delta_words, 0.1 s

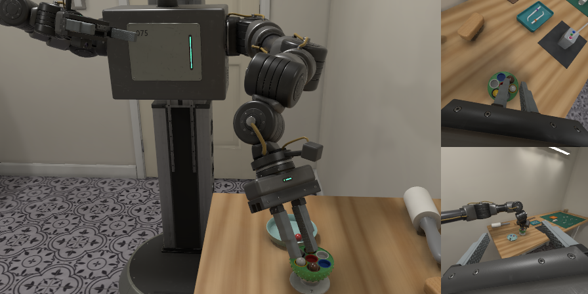R -236 114 901, 82 7 -57, -53 -25 -81, 110. L 122 397 523, 29 80 -53, -88 0 -48, 22. Camera 474, -1 39 92, 100 2 0

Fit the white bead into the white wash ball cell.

R right 0 L down 5 tipaway 0
